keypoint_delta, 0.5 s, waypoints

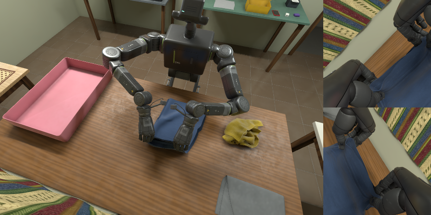R -50 771 333, -6 98 -21, 25 -19 -95, 0, tips 17 38 124, 22 52 126, 3 47 125, -12 47 122, -28 49 109. L 95 771 292, -6 98 -21, 48 22 85, 0, tips 15 -35 124, 21 -51 126, 3 -49 126, -13 -47 122, -27 -48 109. Base. Camera 870, 2 82 57, 100 -2 0

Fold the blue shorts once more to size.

R513485540493495480493493481t505541475i495472485m503488493r500500500l500500500 L514485539492496478496495486t506456475i496528485m503514492r500500500l500500500 B500500500
